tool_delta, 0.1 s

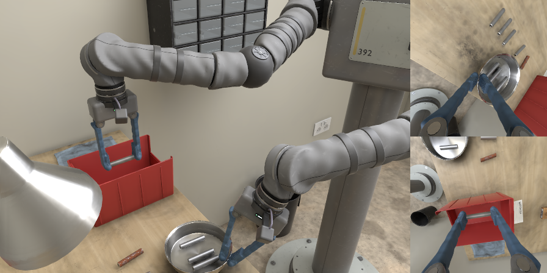R -205 474 698, 0 100 0, -83 0 -55, 60. L 48 603 510, -43 90 -4, -84 -39 37, 4. Camera 641, 0 51 86, 100 1 0

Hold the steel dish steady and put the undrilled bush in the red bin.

R451514503499500499490 L500500500500500500496
